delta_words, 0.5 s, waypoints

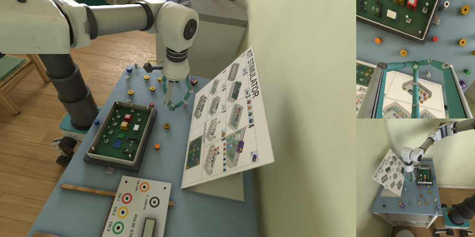R 20 486 443, 1 100 0, 35 0 94, 17, tips 0 -14 198, 14 7 199, -13 7 199. Base. Camera 557, 6 78 62, 100 -8 0

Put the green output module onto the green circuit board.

R left 137 up 8 near 85 ccw 9 close 15t500509497i484492494m517492493 B500500500
